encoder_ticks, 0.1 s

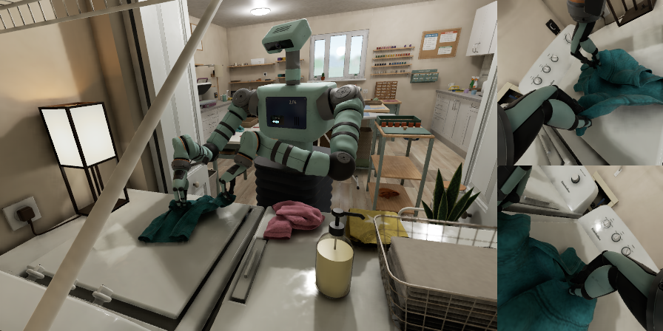R joints 38 22 -16 91 60 -93 28, 562 -142 74, 5 0 -100, 87 49 4, 0, tips 12 29 106, 18 40 105, 6 42 106. L joints 55 23 -56 106 56 -105 98, 463 -22 86, 5 -5 -100, -97 21 -6, 0, tips 13 -32 106, 19 -42 106, 5 -40 107. Torso joints 342. Base. Camera 1013 470 470, -76 -55 -35, -57 82 -6
2485,2297,1861,3087,2733,995,2367,0,12,29,106,18,40,105,6,42,106,2673,2308,1408,3253,2686,849,3159,0,13,-32,106,19,-42,106,5,-40,107,342,0,0,2048

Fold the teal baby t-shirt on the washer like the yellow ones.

2487,2289,1853,3064,2734,1015,2342,0,16,57,94,16,24,97,4,35,101,2673,2308,1408,3253,2686,849,3159,0,16,-61,93,15,-25,98,4,-30,101,342,0,0,2048
